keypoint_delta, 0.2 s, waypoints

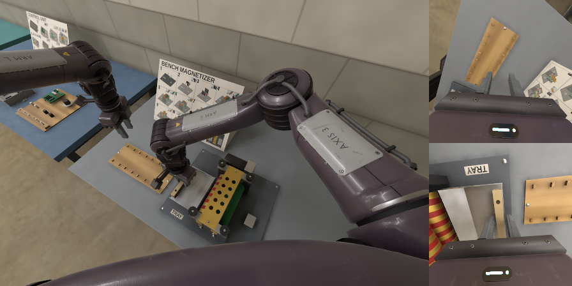R -120 632 275, 0 100 0, -87 0 50, 27. L -328 505 423, 0 100 0, 8 0 100, 36. Base. Camera 1507, 0 81 59, 100 0 0

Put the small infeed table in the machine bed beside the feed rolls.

R502478500500500500500500500 L500500500500499500500499500 B500500500
